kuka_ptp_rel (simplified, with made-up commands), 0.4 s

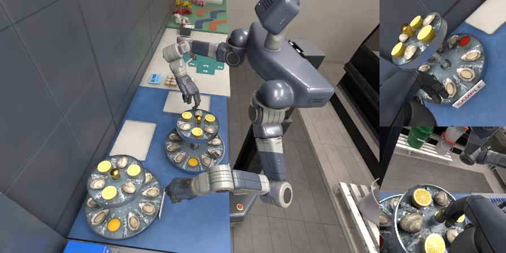R joints 32 84 -73 103 118 -86 -53, 324 -26 281, 0 0 -100, -59 80 0, 55, tips 15 12 124, 24 81 125, 6 82 125, -10 40 66, -21 39 59. L joints 94 47 -62 109 67 -90 -24, 394 389 187, 0 0 -100, -94 34 0, 43, tips 14 -18 124, 24 -76 125, 6 -76 126, -10 -40 66, -21 -39 59. Torso joints 613. Base. Camera 442 713 910, -12 -67 -73, -99 10 6

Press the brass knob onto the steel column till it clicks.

R: PTP_REL {A1 24.15, A2 -4.49, A3 -1.44, A4 9.46, A5 -6.03, A6 3.81, A7 8.83}
R: GRIP(55.2)
L: PTP_REL {A1 -0.04, A2 -0.02, A3 -0.04, A4 -0.12, A5 -0.05, A6 0.07, A7 -0.06}
L: GRIP(43.4)
